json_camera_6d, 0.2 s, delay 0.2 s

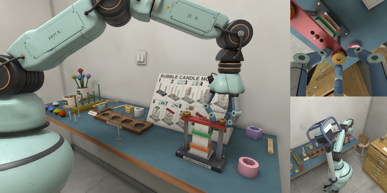R 248 73 506, 1 97 26, 93 8 -35, 37, tips 0 -26 147, 24 13 146, -23 13 147. Base. Camera 1174, -2 -97 -26
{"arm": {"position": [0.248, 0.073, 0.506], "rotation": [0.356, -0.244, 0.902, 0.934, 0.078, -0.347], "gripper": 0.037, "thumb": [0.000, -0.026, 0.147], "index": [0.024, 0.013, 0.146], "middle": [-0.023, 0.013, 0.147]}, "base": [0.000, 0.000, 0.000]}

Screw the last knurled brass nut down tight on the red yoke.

{"arm": {"position": [0.248, 0.073, 0.506], "rotation": [0.364, -0.243, 0.899, 0.931, 0.080, -0.355], "gripper": 0.011, "thumb": [0.000, -0.019, 0.147], "index": [0.016, 0.009, 0.147], "middle": [-0.014, 0.008, 0.147]}, "base": [0.000, 0.000, 0.000]}
